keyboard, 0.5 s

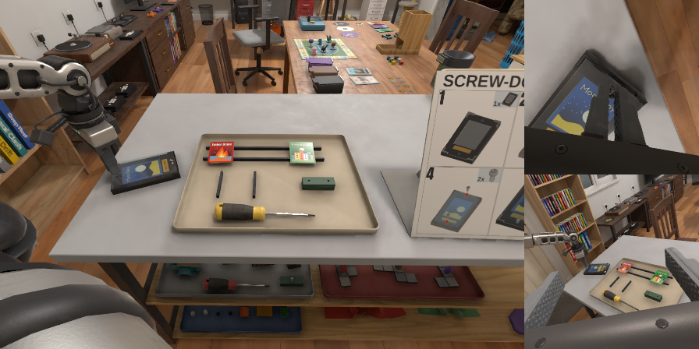R 277 -8 133, -66 15 74, 75 5 66, 110. L -341 390 444, 0 100 0, -76 0 65, 8. Base. Head 34 43. Camera 432, 0 68 73, 100 0 0

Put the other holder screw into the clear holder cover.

L> f7 x7
